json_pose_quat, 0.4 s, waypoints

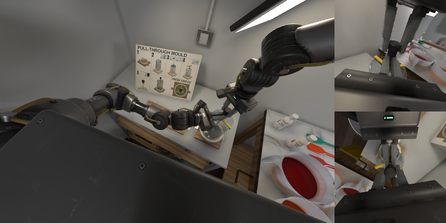R 460 -119 258, 0 1 -100, 73 68 0, 29. L 458 -116 220, 52 -85 -12, -85 -52 1, 7. Base. Head 21 59. Camera 113 25 706, 48 19 -86, 36 -93 0
{"right": {"position": [0.460, -0.119, 0.258], "rotation": [0.002, -0.398, -0.918, -0.002], "gripper": 0.029}, "left": {"position": [0.458, -0.116, 0.220], "rotation": [0.326, 0.655, -0.364, 0.576], "gripper": 0.007}, "base": [0.000, 0.000, 0.000], "head": [0.371, 1.031]}

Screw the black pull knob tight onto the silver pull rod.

{"right": {"position": [0.461, -0.119, 0.257], "rotation": [0.003, -0.758, -0.652, 0.001], "gripper": 0.000}, "left": {"position": [0.458, -0.117, 0.220], "gripper": 0.000}, "head": [0.372, 1.028]}
